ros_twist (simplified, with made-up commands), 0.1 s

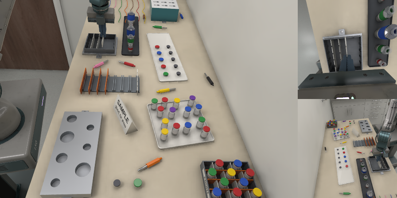R 430 423 67, 1 10 -99, 98 -18 -1, 1. Camera 404 -495 587, 20 66 -72, 97 -22 7

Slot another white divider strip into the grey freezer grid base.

twist: {linear: {x: -0.008, y: -0.033, z: -0.030}, angular: {x: 0.00, y: 0.00, z: 0.00}}
gripper: {position: 0.000}
